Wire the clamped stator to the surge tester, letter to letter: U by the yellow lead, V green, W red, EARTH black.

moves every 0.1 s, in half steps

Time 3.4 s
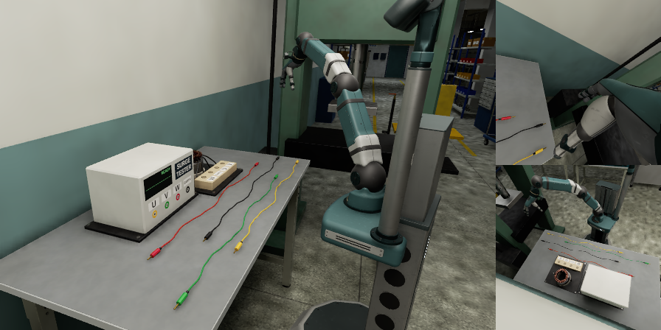C520 R545546649500600500466500594096t515488623i521606624m504606625e585535549

hold
Rm500498500
Ri498500500m500481499
Ri496500500m500456485
Ri495500500m501444462
Rm502458456
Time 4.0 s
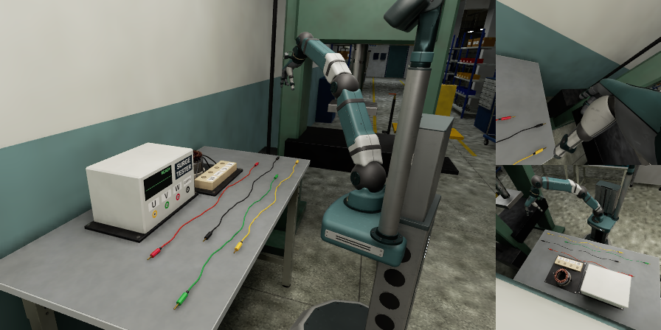C520 R545546649500600500466500594076t515488623i517605624m505554601e585535549

Ri498500500m502481468
hold
Rm501498493
Rm500500495
hold
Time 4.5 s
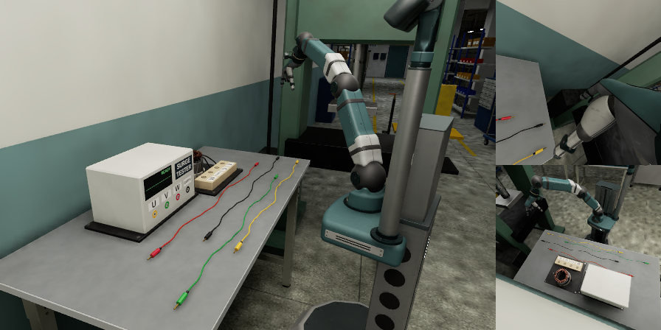C520 R545546649500600500466500594071t515488623i516605624m506543576e585535549

hold
Re503486494
Re505476489
Re505470485
R500502500e505470485
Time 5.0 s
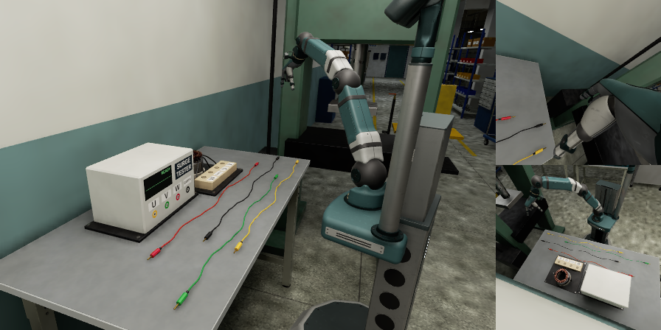C520 R545546649500600500466500594072t515488623i516605624m506544574e586531548

Re505466485
Re505462485
Re505458485
Re505456485
Re505454485
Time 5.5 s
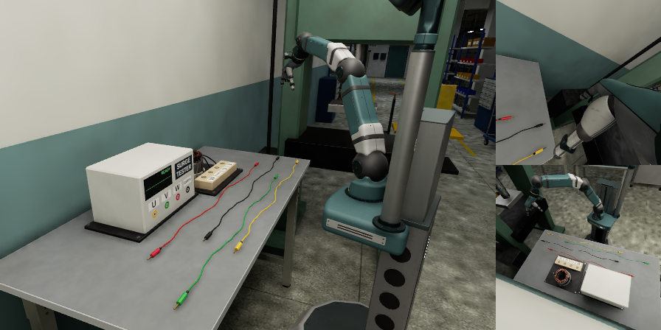C520 R545546649500600500466500594072t515488623i516605624m506544574e587521544

Re505452485
Re505450487
Re503450490
Re503450492
Re503450492
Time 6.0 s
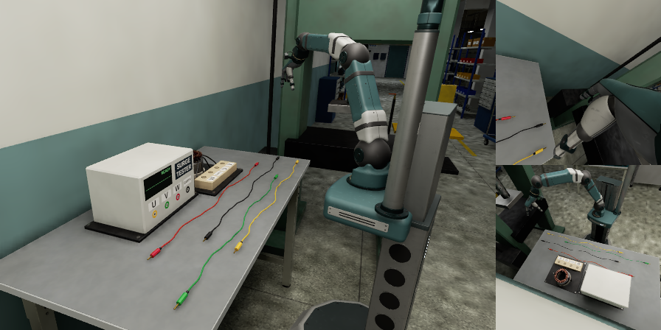C520 R545546649500600500466500594072t515488623i516605624m506544574e588509541

Re503452494
Re502454496
R500502500e502456496
Re502456498
Re500456498
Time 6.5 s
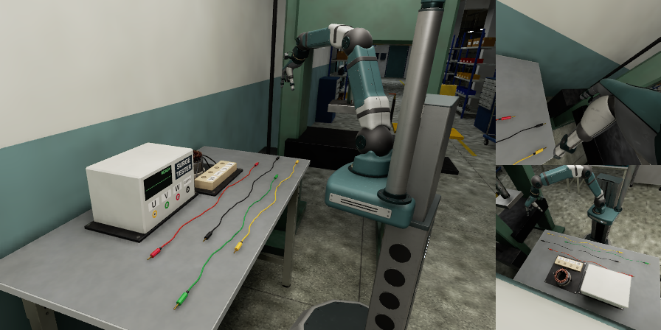C520 R545546649499600500466500594072t515488623i516605624m506544574e589497540

Re500456500
Re500456500
Re500456502
Re498456502
Re498458504
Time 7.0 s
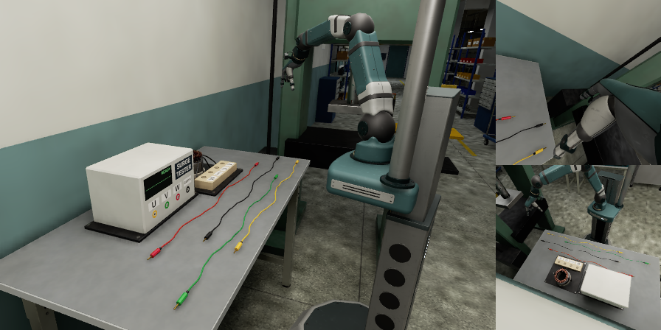C520 R545546649499600500466500594072t515488623i516605624m506544574e589486541

R500498500e498458504
Re498464504
Re498470504
Re498478504
Re500482502
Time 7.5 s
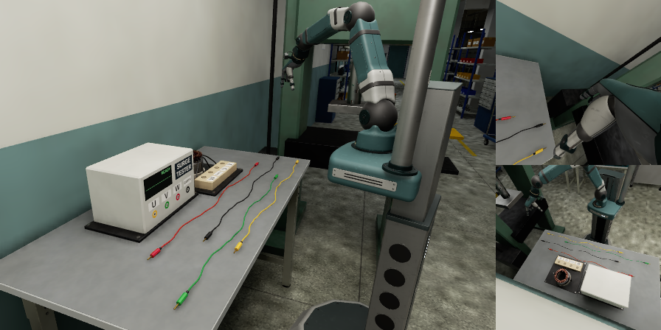C520 R545546649500600500466500594072t515488623i516605624m506544574e588477542

Re500486502
hold
R500498500e500492500
hold
hold
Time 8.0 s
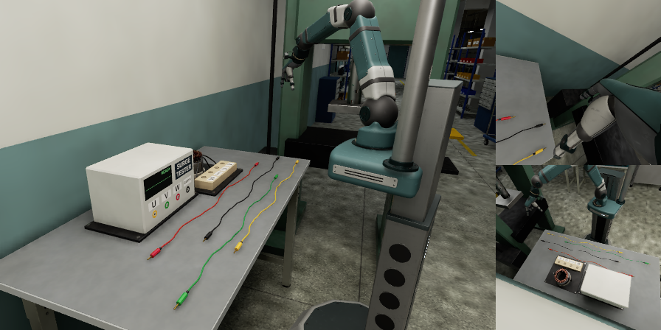C520 R545546649499600500466500594072t515488623i516605624m506544574e588475542

hold
hold
B497500504
B488500517
B476499534
R501496494 B469499545
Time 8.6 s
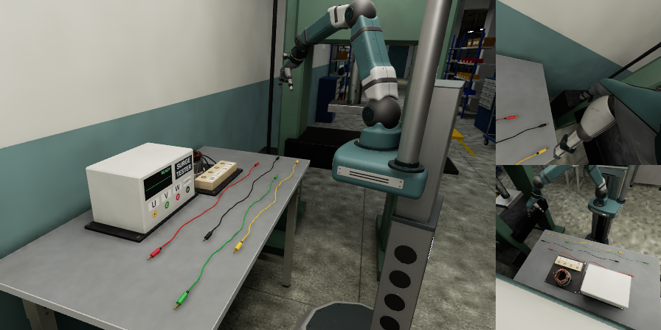C520 R541546644500600500462500592072t515488623i516605624m506544574e590475538

B471499542
B482500526
R497504506
R499504506
hold
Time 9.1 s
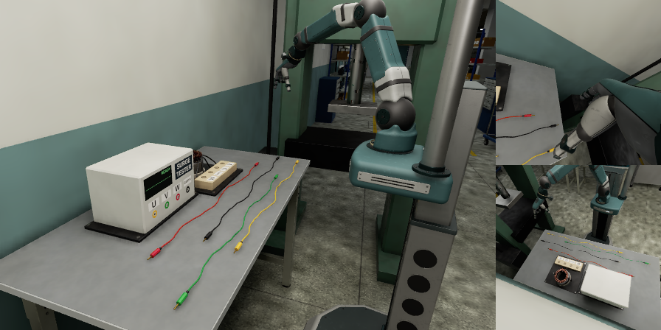C520 R536546633500600500455500589072t515488623i516605624m506544574e593475532

hold
hold
hold
R498502498t500501500i500499500
R494510480t500512501i499489501
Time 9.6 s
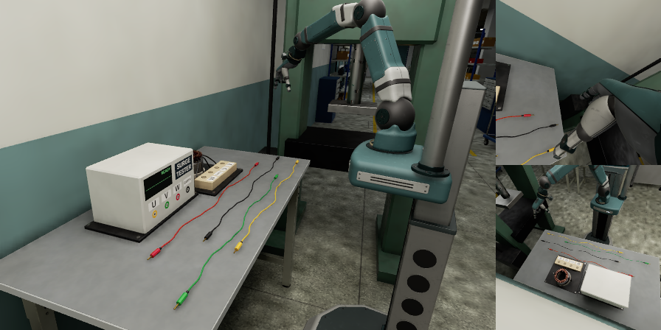C520 R537546633500600500455500589071t515488623i516605624m506544574e593475532

R486520459500498502500t500512501
R476530440500496504500t500513499i500485495
R471540426499496506500t500511494i500486489
R468546415497496506500t500513486i501485483
R463550407497494506500t501512484i501489487
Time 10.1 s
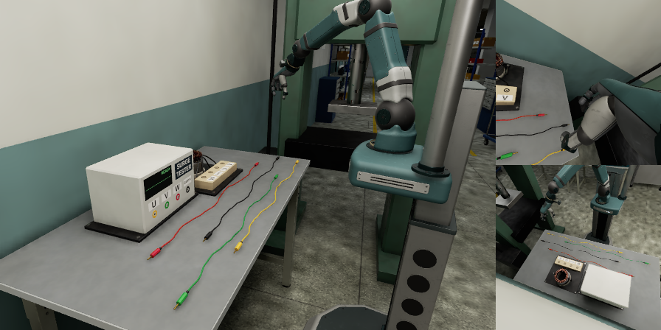C520 R531554617496600499452499588039t515509619i515581614m506544574e594471524

R461550403497492506500t501511488i501490493
R461550401497492506500t501512494i501490499
R463550403497490506500t501510498i501495500
R463552403497490506500t500504499i500495500
R461552403497490508500i500498500
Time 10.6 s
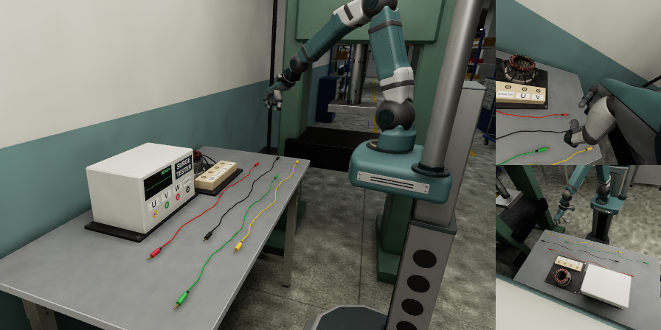C520 R522567593490599496446498584017t517524607i517569608m506544574e594469516

R459552401497490508500
R461550401495488507500t500502500
R461550401495488507500t501500500i500498499
R461552401495486507500t501504499i501494498m500500498
R459552401495486507500t500501499i500498499m500500499
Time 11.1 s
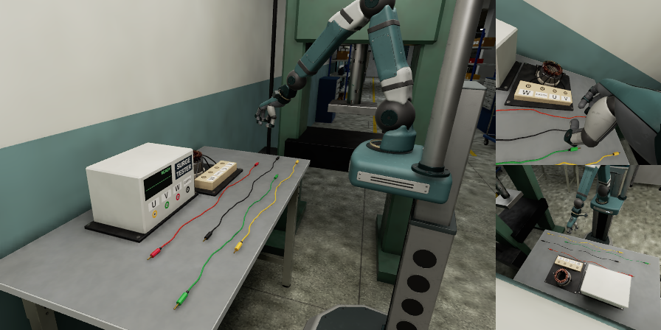C520 R513581569485599492437497578015t517525606i517566607m506544574e591469513

R459552401495486507500t500506499i501496499m500500498
R461550401495486507500t500501501i500503501m500500501
R461552401494484505500t500500501
R461550401494484505500
R461552401492484505500
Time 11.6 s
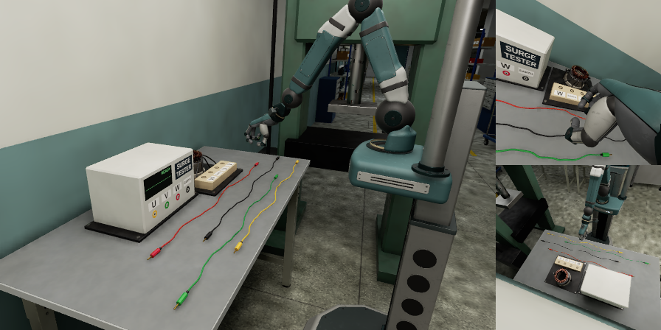C520 R503594544482597485428497569013t517527606i518567608m506544574e581472512

R460552399493486507500
R460552399493484507500
R461552401492484505500
R461550401492484505500
R463550401492484505500
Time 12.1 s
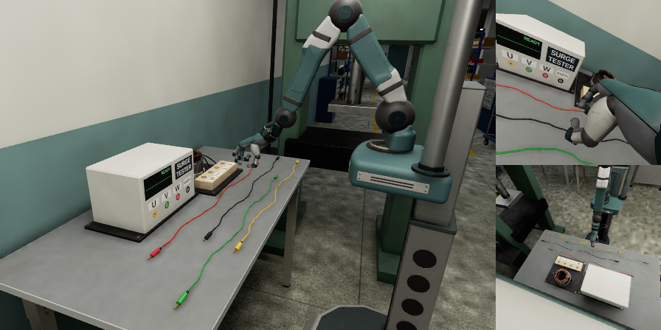C520 R494606522481596478420497560013t517527606i518567608m506544574e566479508

R463552401492486505500
R461552403492486503500
R461554403492486503500
R461552403492486503500
R463554403492488503500
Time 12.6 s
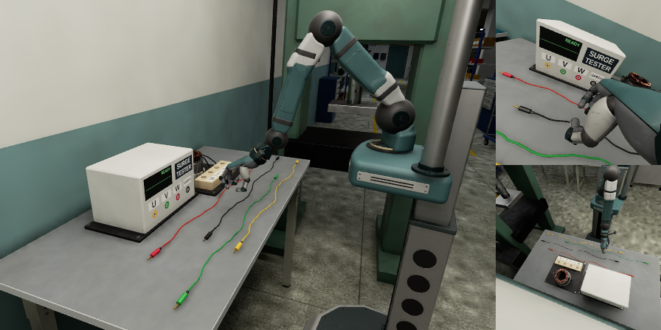C520 R484620495482593469412499548013t517527606i518567608m506544574e551490499

R461556405492488503500
R462558413492490503500
R464556421492492503500
R470552437494494503500
R473548452496496502500
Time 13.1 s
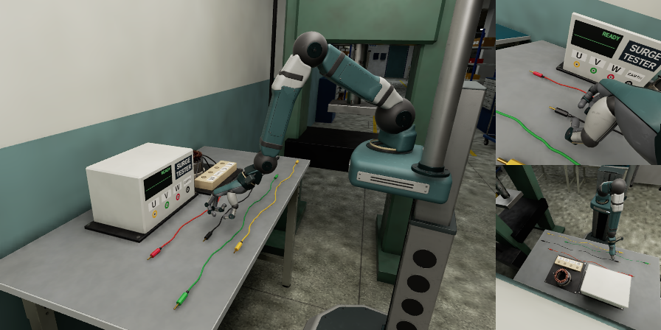C520 R475635474483591461408500540013t517527606i518567608m506544574e539505489

R479540470496498502500
R487532485
R493518495
R498506498500500500500
hold
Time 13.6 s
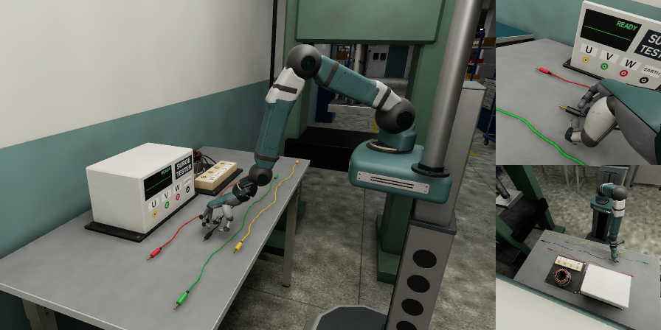C520 R472642470483590460408500539013t517527606i518567608m506544574e535512486

hold
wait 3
R492504503
R486508505
R483516508500502500500
R481520508
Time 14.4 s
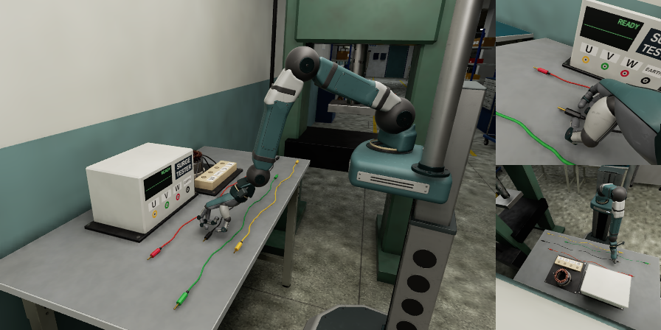C520 R469643471483590460408500540013t517527606i518567608m506544574e535514487

R486524505
R490522503
R498520502
R498514502
hold
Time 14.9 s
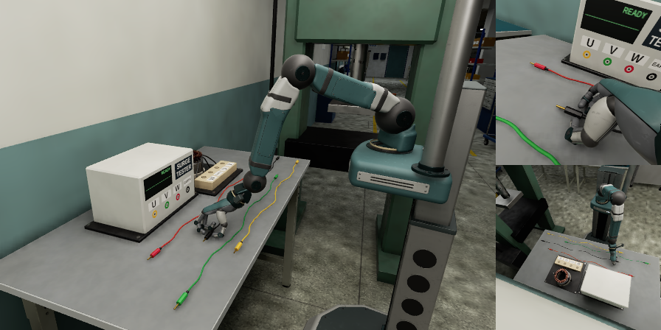C520 R467648471482590460408500540013t517527606i518567608m506544574e532519487

hold
R500502500t500505500i500495500
R500500500
hold
Ri501495500
